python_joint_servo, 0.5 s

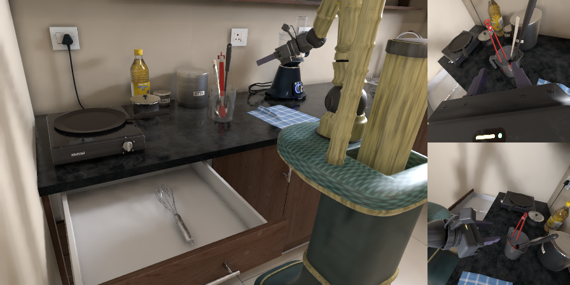R joints 18 10 -9 133 85 59 49, 484 2 404, 60 64 -48, 69 -72 -10, 53. Torso joints 674. Camera -502 776 620, 78 -45 -43, -48 -87 4
arm.servo_j([0.318, 0.181, -0.149, 2.325, 1.490, 1.027, 0.851])
arm.gripper.move(0.053)
torso.move(0.674)

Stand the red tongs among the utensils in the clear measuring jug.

finish()
